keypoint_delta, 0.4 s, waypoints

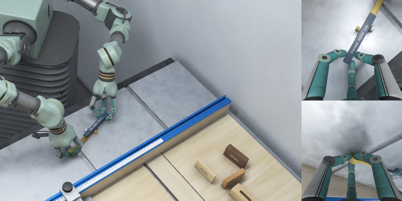R -78 1519 1016, 28 96 4, 49 -18 85, 12, tips 0 -10 146, 14 8 146, -14 7 146. L 27 1518 1193, -1 90 -43, -89 -20 -40, 21, tips 0 16 145, 21 -11 147, -14 -8 145. Camera 1540, 11 76 64, 99 -14 0

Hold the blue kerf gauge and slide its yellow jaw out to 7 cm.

R500500500506497510494502490t500509496i484493492m516494492 L500499500491498496509502504t500507501i502498500m494496501
